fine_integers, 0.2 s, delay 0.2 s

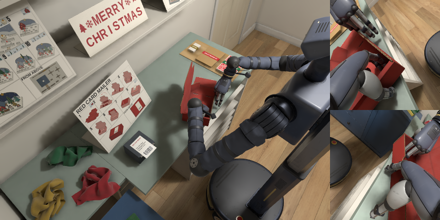R 417 -63 902, 2 -10 -99, -22 97 -11, 96, tips 16 -12 123, 24 106 124, 6 106 125, -10 40 66, -21 39 60. L 403 145 882, -2 12 -99, -17 98 12, 50, tips 15 -15 124, 24 -79 126, 6 -79 125, -10 -41 66, -22 -39 60. Base. Camera -45 852 2033, 44 -42 -79, -69 -73 0
41722,-6271,90150,-3514,31080,-1652,9600,1563,-1217,12303,2387,10575,12427,647,10598,12537,-972,4045,6585,-2117,3864,5961,40307,14529,88173,2736,-31145,-1942,4955,1478,-1474,12444,2372,-7930,12555,618,-7927,12494,-985,-4058,6560,-2157,-3872,6000,0,0,0

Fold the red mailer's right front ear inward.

45287,-13455,90920,-2585,31196,-1680,9600,1556,-1227,12336,2393,10590,12422,642,10603,12534,-976,4053,6593,-2091,3862,5966,40313,14470,88153,2739,-31147,-1965,4939,1482,-1503,12444,2370,-7929,12558,622,-7941,12498,-987,-4061,6523,-2138,-3868,6008,-7,0,5
